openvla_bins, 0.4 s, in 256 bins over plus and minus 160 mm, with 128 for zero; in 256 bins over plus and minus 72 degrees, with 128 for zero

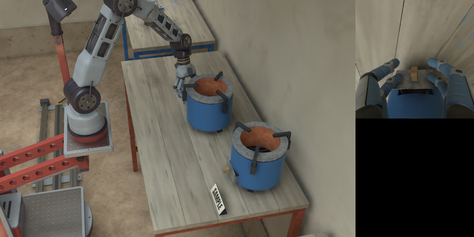R 55 -119 1977, 17 90 39, 85 -33 41, 58, tips 19 -39 146, 18 35 146, -18 36 146, -18 -36 146. Base. Camera 1205, -1 -78 -63

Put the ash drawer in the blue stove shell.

137 138 116 128 128 128 143 128 129 128 128 128 128 128 130 128 128 126 128 128 128 128
